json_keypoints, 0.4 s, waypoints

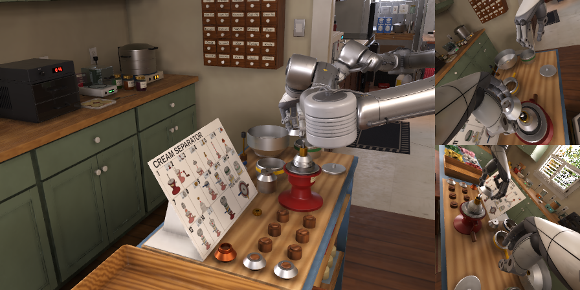R 522 -188 267, 0 0 -100, 76 65 0, 30, tips 15 28 134, 26 74 135, 7 74 136, -11 43 71. L 559 59 264, -17 3 -98, -63 76 14, 52, tips 13 -16 134, 26 -85 135, 7 -85 135, -11 -46 60. Base. Camera 267 1254 679, 41 -84 -35, -90 -43 -2
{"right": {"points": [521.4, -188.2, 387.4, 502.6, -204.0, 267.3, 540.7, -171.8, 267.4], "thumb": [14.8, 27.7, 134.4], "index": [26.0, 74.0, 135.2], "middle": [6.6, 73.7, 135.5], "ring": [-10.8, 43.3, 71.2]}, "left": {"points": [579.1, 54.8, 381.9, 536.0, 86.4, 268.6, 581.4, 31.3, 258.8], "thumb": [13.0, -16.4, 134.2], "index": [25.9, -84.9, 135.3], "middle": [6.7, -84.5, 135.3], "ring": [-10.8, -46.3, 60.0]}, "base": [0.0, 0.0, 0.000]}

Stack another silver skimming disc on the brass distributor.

{"right": {"points": [522.0, -189.3, 386.9, 503.0, -205.1, 266.8, 541.2, -172.8, 267.0], "thumb": [14.9, 28.1, 134.5], "index": [26.0, 74.1, 135.3], "middle": [7.0, 74.3, 135.0], "ring": [-10.8, 43.7, 70.5]}, "left": {"points": [558.6, 59.3, 353.6, 520.0, 85.4, 239.3, 556.4, 41.3, 231.5], "thumb": [12.0, -39.4, 130.2], "index": [24.7, -72.5, 133.7], "middle": [6.0, -73.2, 132.5], "ring": [-10.8, -45.7, 60.3]}, "base": [0.1, 0.2, 0.000]}
